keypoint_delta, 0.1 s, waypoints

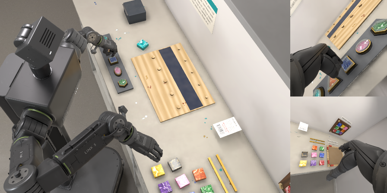R -16 1081 453, 0 100 0, 97 0 -24, 81, tips 13 -10 103, 18 89 104, 3 90 105, -11 90 102, -24 88 86. L -207 1472 1175, 0 100 0, -98 0 -17, 0, tips 18 -37 68, 15 -41 104, 5 -36 62, -8 -34 55, -19 -32 50. Base. Camera 1531, -1 85 52, 100 2 0

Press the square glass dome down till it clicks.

R500500501 L502508495501501498501501498t500500500i500500500m500500500r500500500l500500500
